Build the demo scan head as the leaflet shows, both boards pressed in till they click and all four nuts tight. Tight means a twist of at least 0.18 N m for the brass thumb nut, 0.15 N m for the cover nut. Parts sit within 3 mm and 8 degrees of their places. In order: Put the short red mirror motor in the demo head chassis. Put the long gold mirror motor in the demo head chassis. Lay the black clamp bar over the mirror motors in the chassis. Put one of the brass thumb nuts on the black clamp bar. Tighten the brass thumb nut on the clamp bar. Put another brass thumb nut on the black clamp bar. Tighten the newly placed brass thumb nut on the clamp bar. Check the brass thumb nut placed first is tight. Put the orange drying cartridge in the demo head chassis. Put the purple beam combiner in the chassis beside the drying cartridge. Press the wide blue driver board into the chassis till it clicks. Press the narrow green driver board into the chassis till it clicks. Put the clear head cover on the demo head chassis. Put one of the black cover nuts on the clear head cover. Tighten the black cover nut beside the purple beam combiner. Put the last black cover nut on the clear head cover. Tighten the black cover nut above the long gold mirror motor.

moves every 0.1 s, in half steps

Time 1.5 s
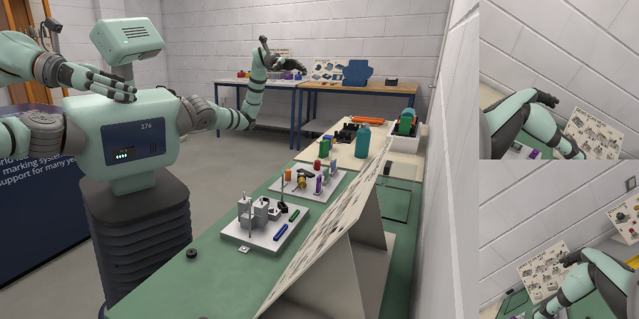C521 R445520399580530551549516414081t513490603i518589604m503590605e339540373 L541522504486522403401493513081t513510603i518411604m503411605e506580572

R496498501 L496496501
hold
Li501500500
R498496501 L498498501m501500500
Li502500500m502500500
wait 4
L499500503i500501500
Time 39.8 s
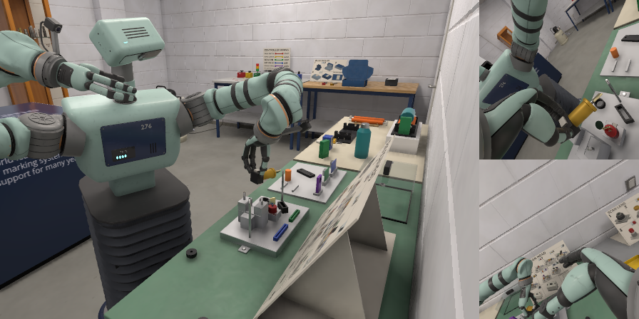C521 R445520399581530551549516414081t513490603i518589604m503590605e339540373 L511579428500600501560501420023t511480604i516444606m503444605e532529479

L486510480498476501500
L485510478500476500500
L483514477500472500500
L481518473498466501500
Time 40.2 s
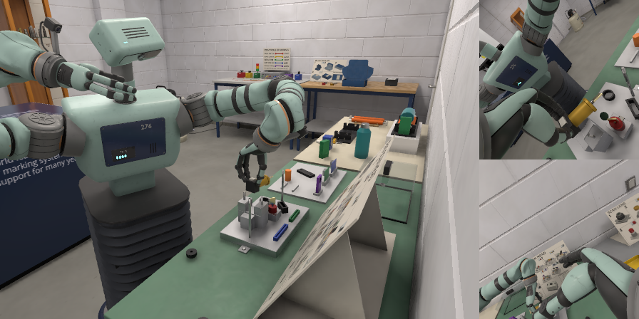C521 R445520399581530551549516414081t513490603i518589604m503590605e339540373 L507582422500600501575501434023t511480604i516444606m503444605e532535476

L482518475498468501500
L484514480500476500500
L489516489500484500500
L494522496497492499500
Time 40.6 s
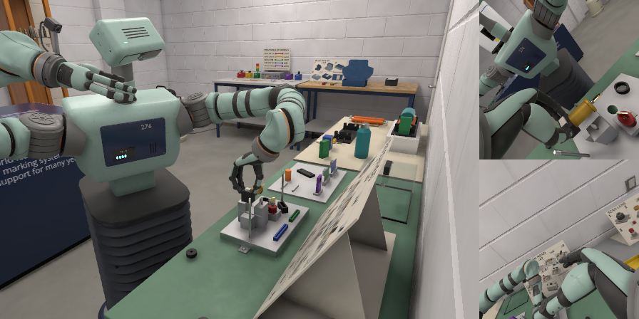C521 R445520399581530551549516414081t513490603i518589604m503590605e339540373 L505586418500600501585501447023t511480604i516444606m503444605e533540474

L496520500497496499500
hold
L499500503
hold
L499496503
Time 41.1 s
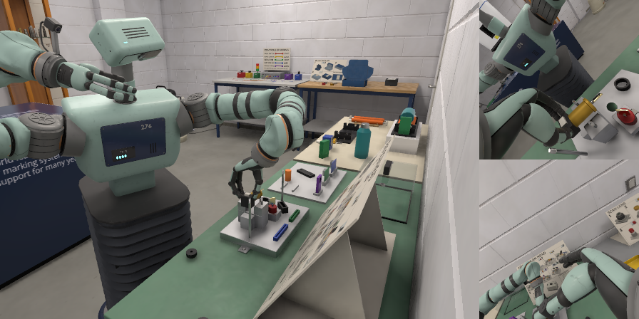C521 R445520399581530551549516414081t513490603i518589604m503590605e339540373 L504589417500600500586500448023t511480604i516444606m503444605e533542474

hold
hold
L500496504
hold
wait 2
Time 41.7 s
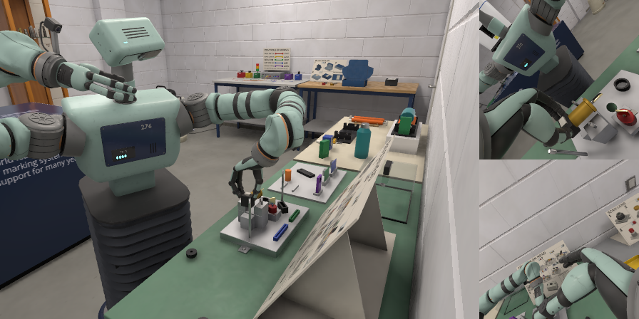C521 R445520399581530551549516414081t513490603i518589604m503590605e339540373 L505589418500600500586500448023t511480604i516444606m503444605e534542475

L497498503506502498500
L497498503509502497500
L494498502511502496500t504474491
L494498502509504497500
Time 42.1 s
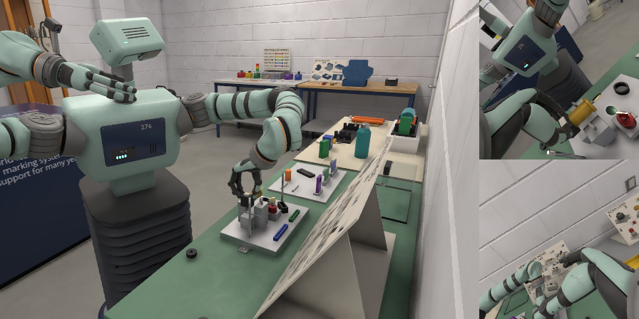C521 R445520399581530551549516414081t513490603i518589604m503590605e339540373 L504590418502600507585502447023t512480604i516444606m503444605e532542472

L497498503506502498500
hold
hold
hold
hold
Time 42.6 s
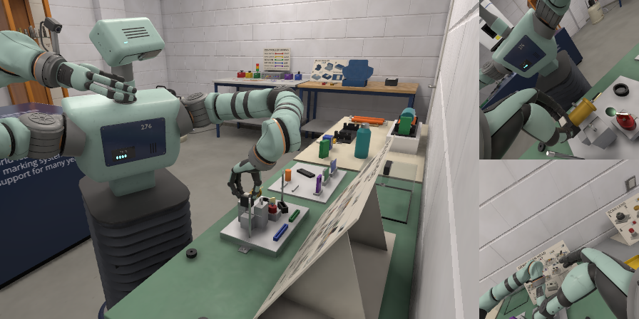C521 R445520399581530551549516414081t513490603i518589604m503590605e339540373 L504590418503600508584502446023t512480604i516444606m503444605e531541471

L497498503499504498500
L497500503
L496502501499502498500
L499504503
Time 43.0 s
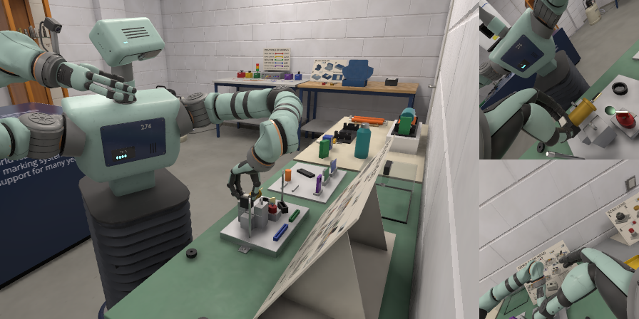C521 R445520399581530551549516414081t513490603i518589604m503590605e339540373 L504591418504600508583501445023t512480604i516444606m503444605e531541470

L499504503
L499504503
L500502504
L500502506
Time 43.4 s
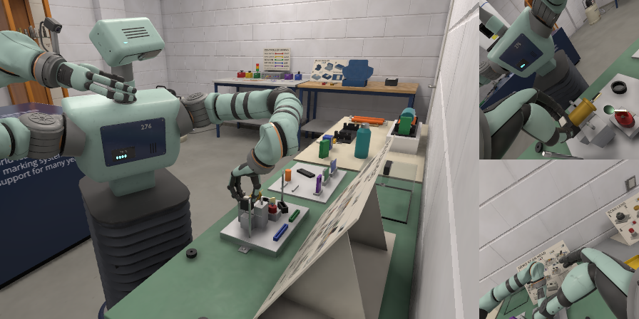C521 R445520399581530551549516414081t513490603i518589604m503590605e339540373 L504592418504600508583501445023t512480604i516444606m503444605e531542471

L500504504
L499506503
L499508503
L499508503
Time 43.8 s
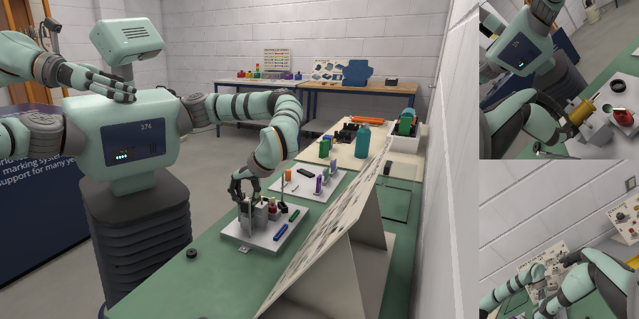C521 R445520399581530551549516414081t513490603i518589604m503590605e339540373 L504594418504600508583501445023t512480604i516444606m503444605e532543471

hold
L499498503t502473491i501518493
hold
hold
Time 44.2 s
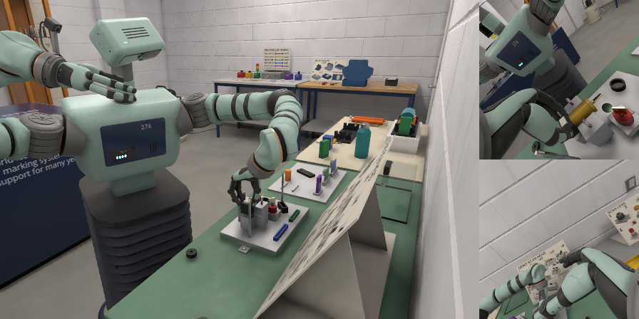C521 R445520399581530551549516414081t513490603i518589604m503590605e339540373 L504595418504600508583501445023t512480604i519444605m503444605e532544471

hold
L499502503
L499506503
L501510502500502500500
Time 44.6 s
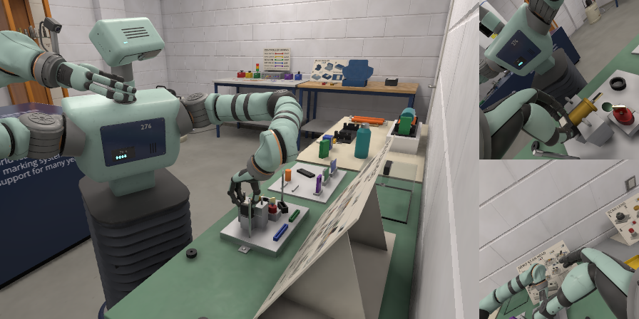C521 R445520399581530551549516414081t513490603i518589604m503590605e339540373 L504596418504600508583501445023t512480605i519445605m503444605e532544470

L501510502
hold
hold
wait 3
L500500504t501486496i499509497m500504498
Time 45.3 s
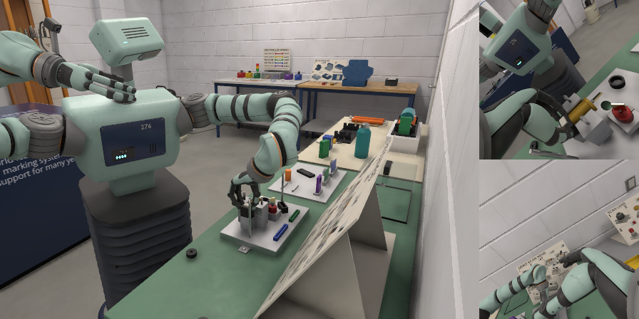C521 R445520399581530551549516414081t513490603i518589604m503590605e339540373 L504597418504600508583501444023t512480605i519445605m503444605e532545470

Lt500501500i500501500m500501500
Li500499500m500499500
Lt500501500i500498500m500498500
Lt500501500i500497500m500497500
Lt500502500i500497500m500497500
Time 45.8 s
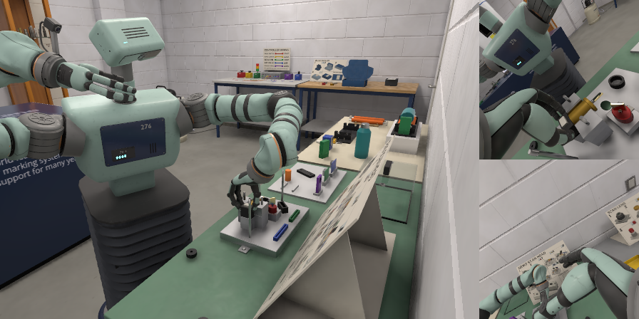C521 R445520399581530551549516414081t513490603i518589604m503590605e339540373 L504598418504600508583501444028t512483605i518442605m503442605e532545470

Lt500506500i500492500m500493500
Lt500504500i500491500
Lt500502500i500491500
Li499494500m501499500
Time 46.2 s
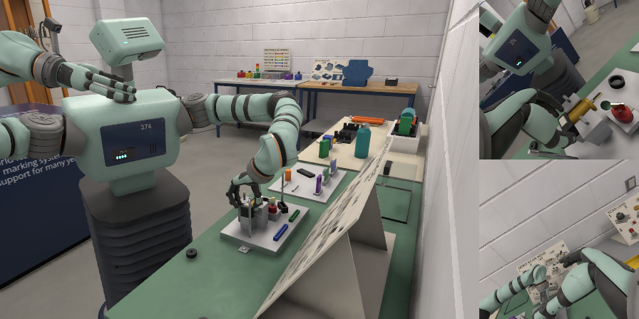C521 R445520399581530551549516414081t513490603i518589604m503590605e339540373 L504598418504600508583501444040t512487605i518435605m503436605e532545470

hold
Lt501499500i500499500
hold
Li500501500
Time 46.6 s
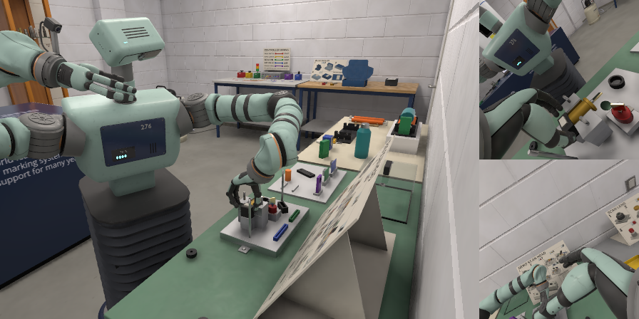C521 R445520399581530551549516414081t513490603i518589604m503590605e339540373 L504598418504600508583501444040t513486605i517432605m504436605e532545470

Li500502500
hold
Li500503500
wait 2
L501478502t500506500i501495500m500494500
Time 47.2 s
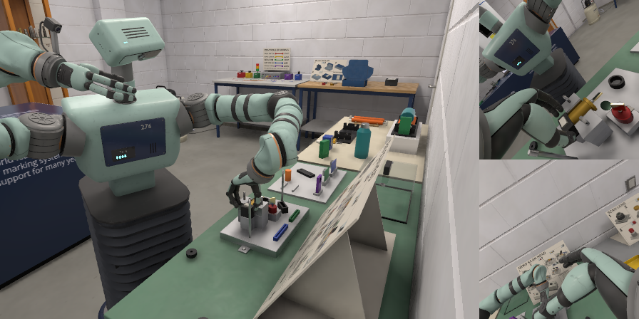C521 R445520399581530551549516414081t513490603i518589604m503590605e339540373 L504598418504600508583501444038t513486605i517435605m504436605e532545470

L501460502t500512500i501487500m500488500
L500452504t500516500i500483500m500484500
L503450507t500518499i500483499m500482500
L509466514500502500500t500514498i500488499m500485500
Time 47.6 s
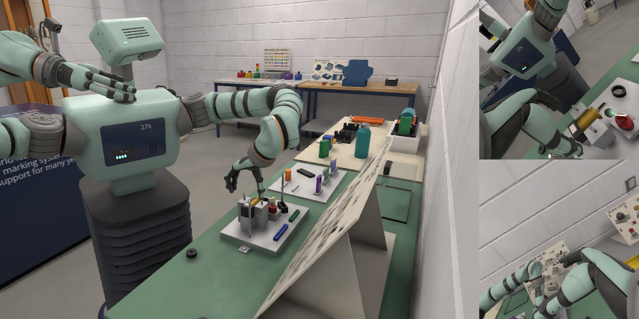C521 R445520399581530551549516414081t513490603i518589604m503590605e339540373 L505587419504600507583501444077t513505605i518415605m504416606e531540471

L515486522i500493499m500491500
L525496533500504500500t500504499
L533498543498506501500
L530500540498506501500
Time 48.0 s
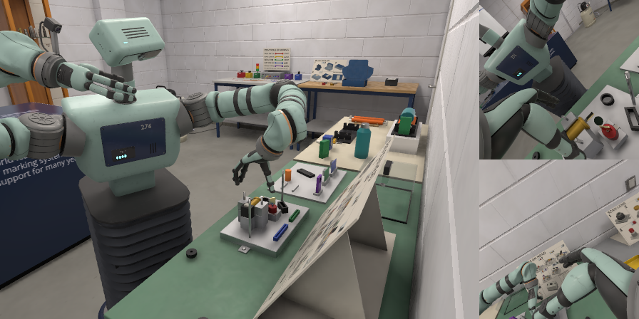C521 R445520399580530551549516414081t513490603i518589604m503590605e339540373 L510587426504600506581500441081t513511603i518411604m504410606e534538478

L525500533501506502500
L526500535501506502500
L528500541500506500500
L527500537
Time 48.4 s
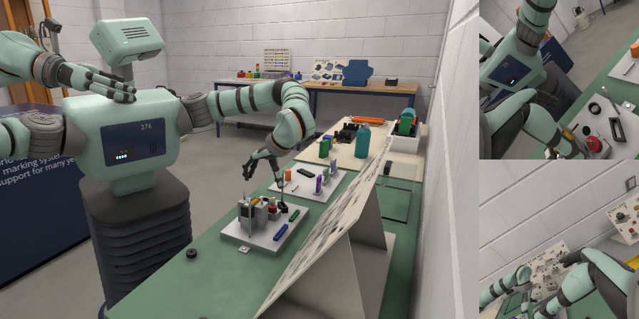C521 R445520399580530551549516414081t513490603i518589604m503590605e339540373 L517588434503600506578501438081t513511603i518411604m504410606e536537485

L523500532500504500500
L524500536500506500500
L527500539500506500500
L524500536500504500500
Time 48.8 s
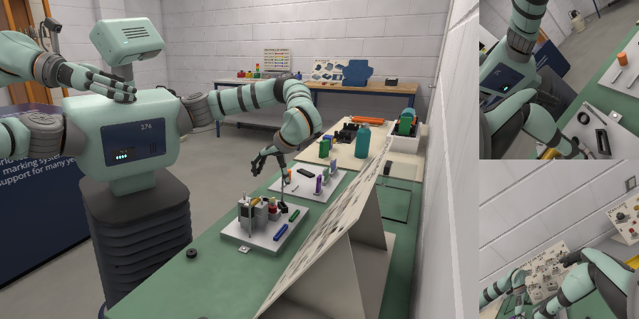C521 R445520399580530551549516414081t513490603i518589604m503590605e339540373 L523588442503600505576501435081t513511603i518411604m504410606e538535493

L520500531500504500500
L522500537500506500500
L526502542500506500500
L525500538500504500500
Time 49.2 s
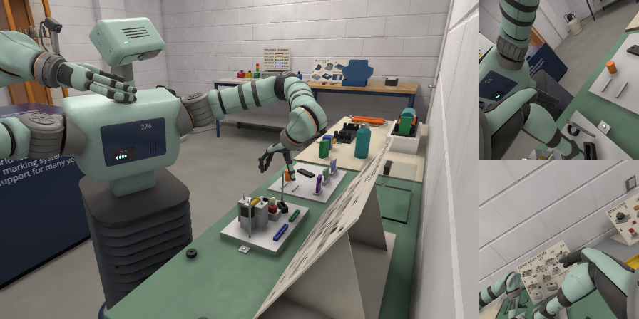C521 R445520399580530551549516414081t513490603i518589604m503590605e339540373 L528589450503600505573501432081t513511603i518411604m504410606e539534500

L521500533500504500500
L521502535500506500500
L524502540500506500500
L521502539500504500500
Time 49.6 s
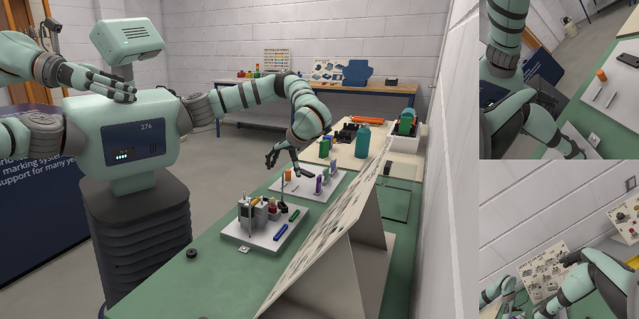C521 R445520399580530551549516414081t513490603i518589604m503590605e339540373 L533590457503600504571501429081t513511603i518411604m504410606e539533507

L520502535500504500500
L520502537500506500500
L521502539498506501500
L521502539500504500500
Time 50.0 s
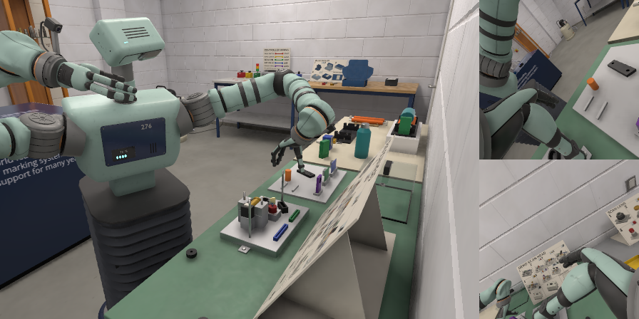C521 R445520399580530551549516414081t513490603i518589604m503590605e339540373 L538591466502600503568501427081t513511603i518411604m504410606e538533514

L520502537500504500500
L520502537500506500500
L518502538500506500500
L518502538500504500500
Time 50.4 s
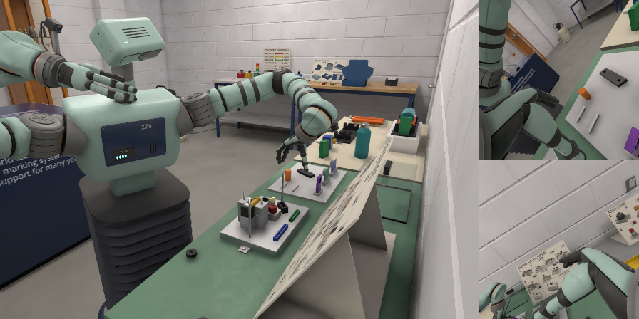C521 R445520399580530551549516414081t513490603i518589604m503590605e339540373 L543592474502600503565501424081t513511603i518411604m504410606e537532520

L519502540500504500500
L519502540500506500500
L518502538500506500500
L518502538500504500500
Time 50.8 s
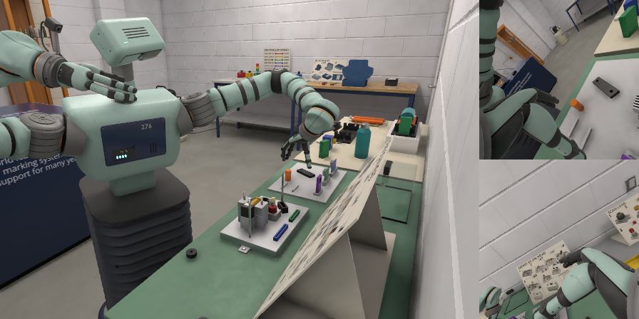C521 R445520399580530551549516414081t513490603i518589604m503590605e339540373 L548594482501600502562501422081t513511603i518411604m504410606e536532526

L520504542500504500500
L518504538500506500500
L515502535500506500500
L517502539500504500500
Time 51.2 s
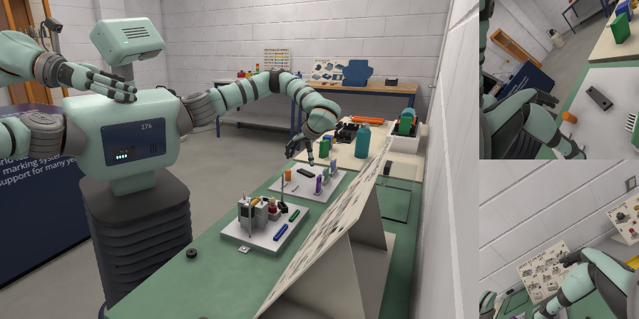C521 R445520399580530551549516414081t513490603i518589604m503590605e339540373 L552595491501600502559501419081t513511603i518411604m504410606e534533532

L520504544500504500500
L519504540498506501500
L515502535
L520502542499506498500
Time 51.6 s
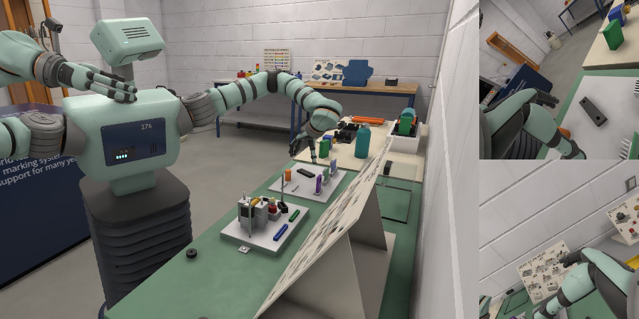C521 R445520399580530551549516414081t513490603i518589604m503590605e339540373 L557596499500600500556500417081t513511603i518411604m504410606e532533537

L523504551500508500500
L523506551500506500500
L520504544500504500500
L512500526
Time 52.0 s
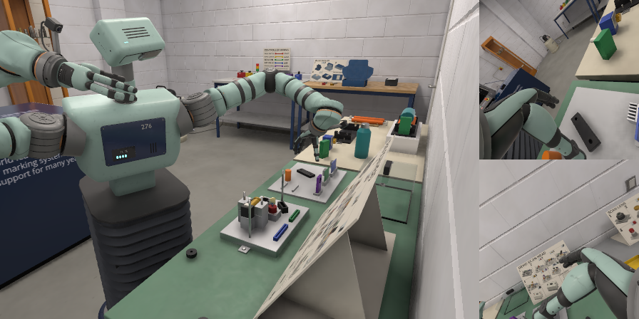C521 R445520399580530551549516414081t513490603i518589604m503590605e339540373 L562598509499600500553500415081t513511603i518411604m504410606e529534542

L501498508499502498500
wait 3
L498496501
hold
hold
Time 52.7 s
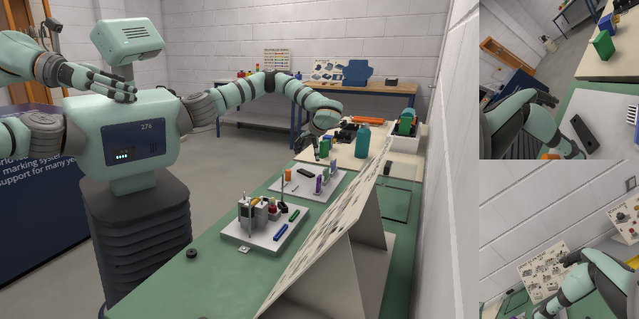C521 R445520399580530551549516414081t513490603i518589604m503590605e339540373 L562598510500600500552500415081t513511603i518411604m504410606e529534543

hold
hold
L497496499
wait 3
L496510500
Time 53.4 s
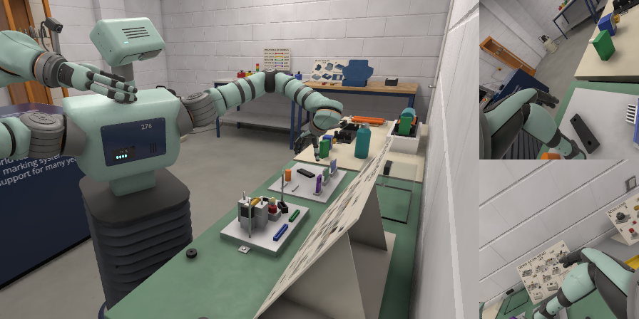C521 R445520399580530551549516414081t513490603i518589604m503590605e339540373 L562598509500600500552500415081t513511603i518411604m504410606e529534543

L496524500
L497536499
L498542501500498500500
L496540501
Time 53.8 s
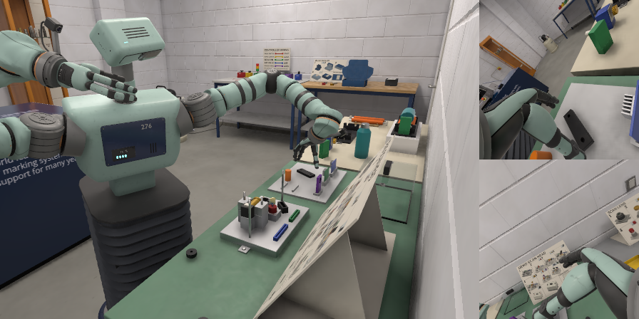C521 R445520399581530551549516414081t513490603i518589604m503590605e339540373 L562605509500600500552500415081t513511603i518411604m504410606e531535540

L496534501500500500500
L496528501
L496522501
L498510501
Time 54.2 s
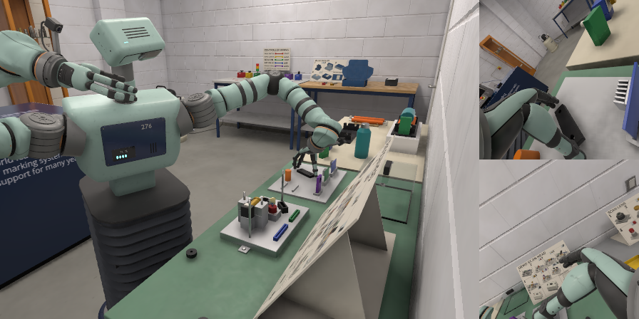C521 R445520399580530551549516414081t513490603i518589604m503590605e339540373 L561614509500600500553501415081t513511603i518411604m504410606e532536538

hold
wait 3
Lt500495501i500505501m500505499
hold
Lt500495501i500505501m500505500
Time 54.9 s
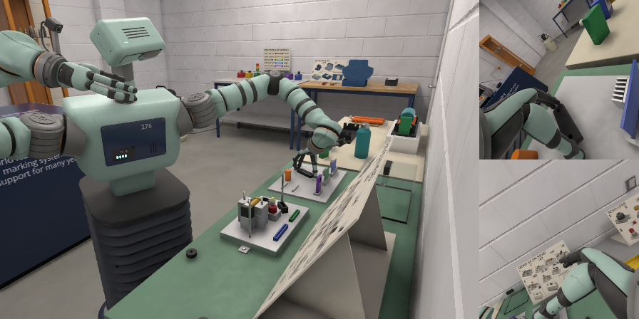C521 R445520399580530551549516414081t513490603i518589604m503590605e339540373 L561614509500600500553500415080t513507604i518415605m504414605e532536538

Lt500493500i500506500m500506500
Lm500506500
Lt500495500i500504500m500505500
Lt499500500i500499500m500501500
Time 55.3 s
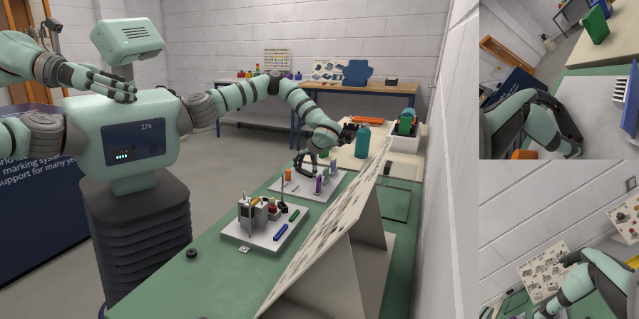C521 R445520399580530551549516414081t513490603i518589604m503590605e339540373 L561614509500600500553500415070t513502604i518420605m504420605e532536538

Lt500494501i500503501m500501501
Lt500489501i500506501m500503500
Lt501486501i500508501m500505500
L498488501
